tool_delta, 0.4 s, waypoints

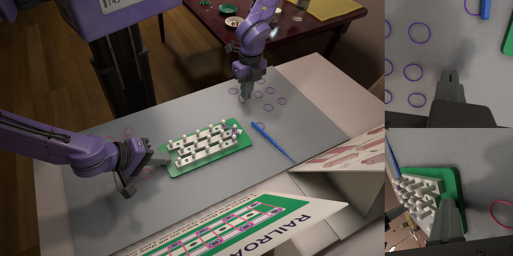R -82 580 343, 71 62 33, -56 78 -27, 0. L 170 571 580, 6 99 -13, -91 -1 -42, 2. Base. Camera 612, -1 79 61, 100 1 0

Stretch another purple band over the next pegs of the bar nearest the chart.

R499507506498500500501 L528551454500499500502 B500500500
